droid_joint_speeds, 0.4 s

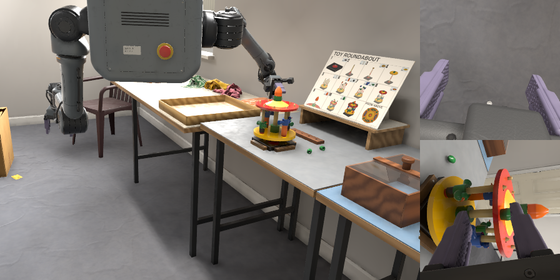R joints 97 7 139 69 24 98 71, 338 -530 972, -96 -8 -27, -27 -1 96, 46. L joints 7 4 23 93 4 -87 -28, 479 454 754, 21 11 -97, 1 -99 -11, 94. Torso joints 409. Base. Camera -1202 -105 1300, 94 -8 -32, -7 -100 4

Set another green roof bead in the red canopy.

[0.30, 0.18, 0.04, 0.14, -0.01, -0.53, 0.00, 0.54, 0.00, 0.00, 0.00, 0.00, 0.00, 0.00, 0.00, 0.00, 0.000, 0.000, 0.000, 0.000]
